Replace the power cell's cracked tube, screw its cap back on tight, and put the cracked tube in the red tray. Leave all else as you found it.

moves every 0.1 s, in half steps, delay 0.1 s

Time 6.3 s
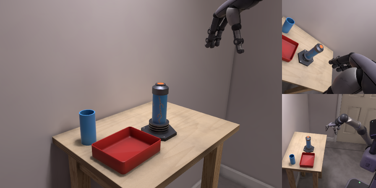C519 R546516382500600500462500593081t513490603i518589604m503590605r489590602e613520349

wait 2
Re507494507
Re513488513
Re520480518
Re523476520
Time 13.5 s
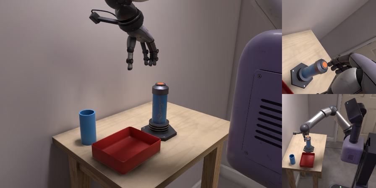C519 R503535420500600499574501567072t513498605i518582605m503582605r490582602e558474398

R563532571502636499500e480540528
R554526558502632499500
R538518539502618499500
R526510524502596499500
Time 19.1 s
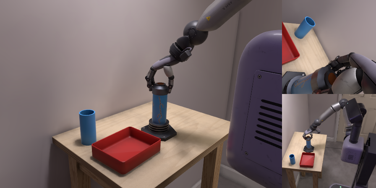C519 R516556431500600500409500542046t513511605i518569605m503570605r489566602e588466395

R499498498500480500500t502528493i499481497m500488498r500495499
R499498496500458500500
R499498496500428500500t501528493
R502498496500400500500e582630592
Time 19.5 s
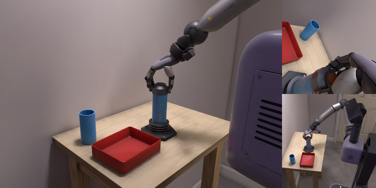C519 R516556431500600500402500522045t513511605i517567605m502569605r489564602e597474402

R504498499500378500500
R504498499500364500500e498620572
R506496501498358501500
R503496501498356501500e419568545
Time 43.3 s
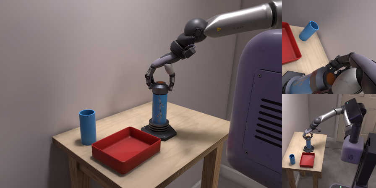C519 R516554432500600500407500536053t513507605i518572605m504573606r489567602e610495412

R496498498500596500500m500504500
R496500501500618500500t500497500i499503500m500502499e428444493
R496498501501632502500
R494498502501642502500
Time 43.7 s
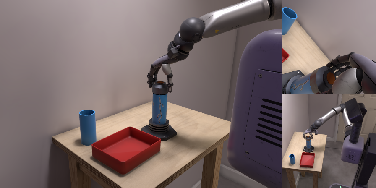C519 R516554432501600499451501587063t513502605i517577605m504577605r489577602e599485411

R497498502503644501500
R497500502502644499500
R500500500502644499500
R500500500500644500500
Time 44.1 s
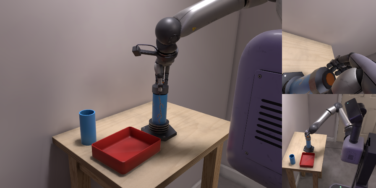C519 R516554433500600500524500597063t513501605i517577605m504577605r489577602e577479409

R502500499500644500500
R502500499500644500500
R503498498501644497500
R503498498501642497500
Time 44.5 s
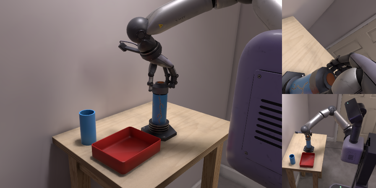C519 R516554433499600500590501544063t513501605i517577605m504577605r489577602e562484408

R503498498500642500500
R503500498500642500500
R505500497500642500500
R504500495500642500500
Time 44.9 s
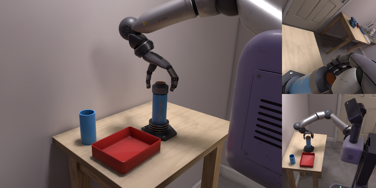C519 R516554433500600500592500461063t513501605i517577605m504577605r489577602e558491411

R504498495500642500500
R503498493500644500500e580518536
R503498493499644498500e611534543
R503498493499644498500e637548542
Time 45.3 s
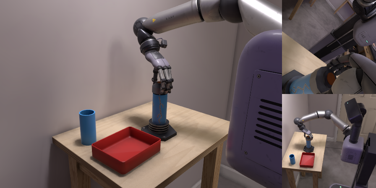C519 R517555433500600501530501405063t513501605i517577605m504577605r489577602e570495416

R501498494500644500500e644542528
R498494494501644502500e643524508
R497494492501644502500
R496494491501644502500
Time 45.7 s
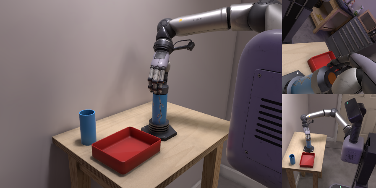C519 R517555432501600500447501415063t513501605i517577605m504577605r489577602e593500419

R494498492501642502500
R493498493501636502500e567444457
R493498493501626504500e527410448
R491498490499610503500e469360425
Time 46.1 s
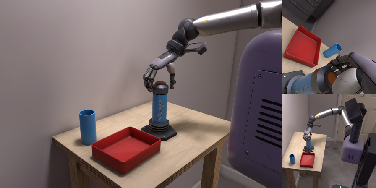C519 R517555432502600500401502483063t513501605i517577605m504577605r489577602e606491412

R494498492499590503500e414338401
R498496501501568502500e398360400
R503496508503542501500
hold
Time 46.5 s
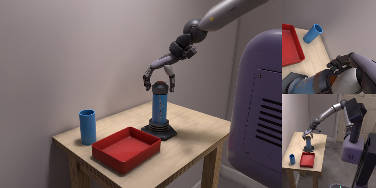C519 R515555431500600500406500534063t513502605i517577605m504577605r489577602e592468397

hold
hold
hold
Rt500507500i500494500m500493500r500494500
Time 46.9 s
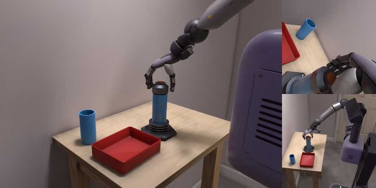C519 R516555432500600500408500538063t513502605i517577605m504577605r489577602e591467396

R498498497500500500500t500512500i500489500m500488500r500488500
Ri500489500m500488500r500488500
Rt500499500i500501500m500499500r500496500
Rt500504500i500501500
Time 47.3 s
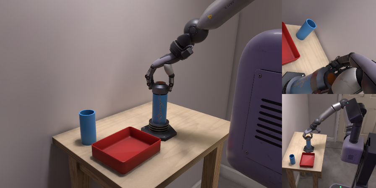C519 R516554432500600500408500538048t513509605i517569606m504570606r489566602e591467396

Rt500511499i500497500m500499499
Rt501516498i500492499m500496499
Rm500495499
R499498498500492500500t501516498i500489499m500491499r500496500
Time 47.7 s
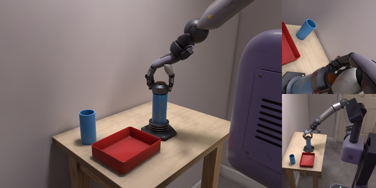C519 R516555431500600500408500538047t513511605i517570605m504571605r489568602e591467396

R498498497500474500500t500516498m500490499r500495500
R498498497500450500500
R501498497500420500500t500517497
R503498498500394500500e557630585
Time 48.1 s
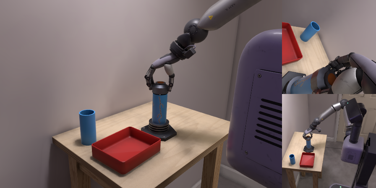C519 R516555431500600500402500521046t513510605i517568605m503569605r489565602e600477405

R504498499500374500500
R504498499500362500500e470602563
R504498502498356501500
R504498502498354501500
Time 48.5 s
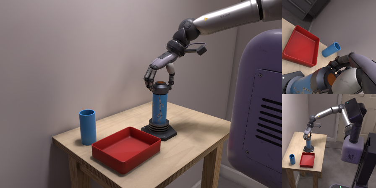C519 R517555431501600501414501449046t514510604i518568605m503569605r489565602e598496417

R501498502498354501500
R500498500500354500500
R498498501500356500500
R498498501500356500500
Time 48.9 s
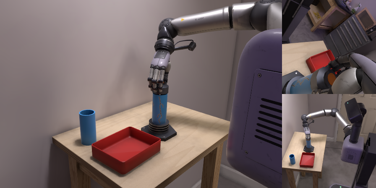C519 R517555432500600500484500401046t514510604i518568605m503569605r489565603e578500420

R497498499502356499500
R497498499502354499500e416488475
R494496499503354498500t498518498m501493499e429464466
R493496497503354498500e440432451
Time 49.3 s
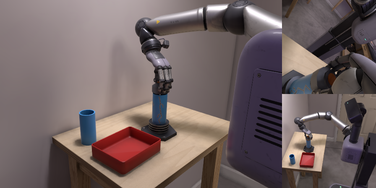C519 R517555433499600499565500424046t514510604i518568605m503569605r489565603e563499416

R493496497503354498500e458416444
R495496496502354499500e483416449
R495496496502354499500
R497496495502354499500
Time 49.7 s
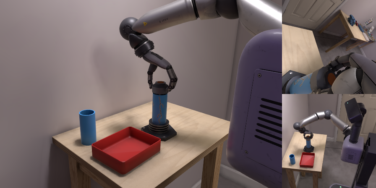C519 R516555433500600499600500500046t514510605i518568605m504569605r489565603e559486408

R497494495503354501500
R498494494503354501500
R497494492501354502500
R499494491501354502500
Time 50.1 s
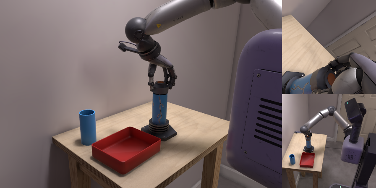C519 R515554433500600499565500576046t514510605i518568605m504569605r489565603e571480408

R500494493501354502500
R502494492501354502500
R502494492501354502500t497518497r501498499
R502494492501358502500e630556514
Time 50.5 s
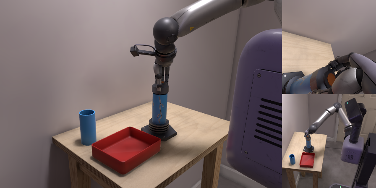C519 R515554432501600499484501599047t514510605i518568605m504569605r489564603e592482410

R504494492501366502500
R504494492501376502500
R504494495501392502500
R502494496501412504500
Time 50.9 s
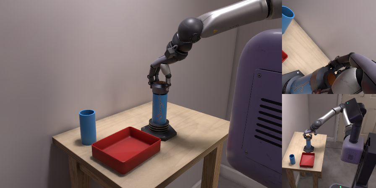C519 R516554432502600500419501559046t513510605i518568605m504570605r490565602e608492412

R501496497501442504500
R501496497499470503500
hold
hold
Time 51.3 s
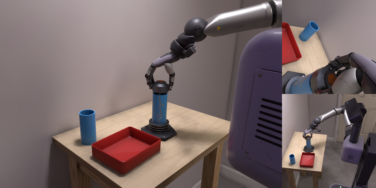C519 R516554432500600500404500529046t512510605i518568605m504570605r490565602e610496412

hold
R499472498t500518497r500498500
R502452506500502500500
R510456537502512499500
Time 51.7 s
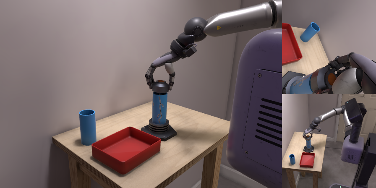C519 R516552432500600500404500529046t512510605i518568605m504570605r490565602e611495412

R520484569500522500500
R527524597500532500500
R533558610500536500500
R532590604502534499500
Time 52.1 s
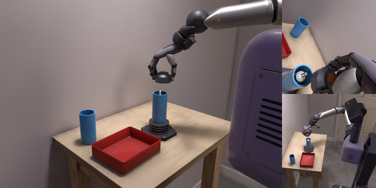C519 R520550444500600499409500542046t512510605i518568605m504570605r489565602e611496412

R526610589502530499500t501518498i498491499
R519626567502522499500
R515634550503516501500
R510632529501510502500
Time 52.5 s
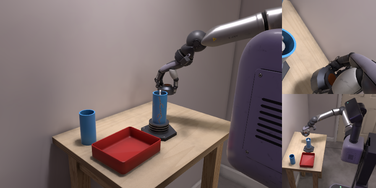C519 R524570459501600499417501556046t512510605i517568605m504570605r489565602e606502416

R506620516501506502500
R502590503
R499556498
R499526496
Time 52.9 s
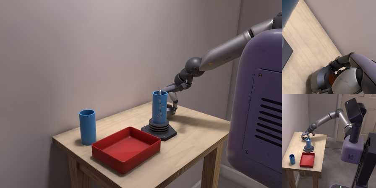C519 R526589463500600500420500559046t512510605i517568605m504570605r489565602e601507419

R499510496
Rt502518497
hold
hold
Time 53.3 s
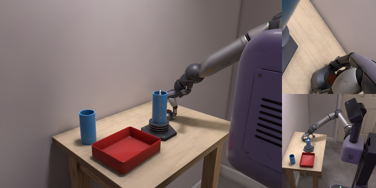C519 R526592463500600500420500559046t513510605i517568605m504570605r489565602e600507420

hold
hold
R500496500
hold
hold
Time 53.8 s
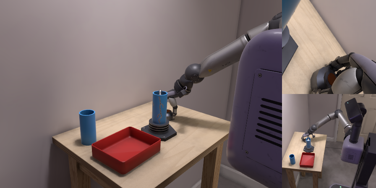C519 R526592463500600500419500559046t514510605i517568605m504570605r489565602e600507420

Rt499518497
hold
R501498497
Rt500514498i500493499m500494499
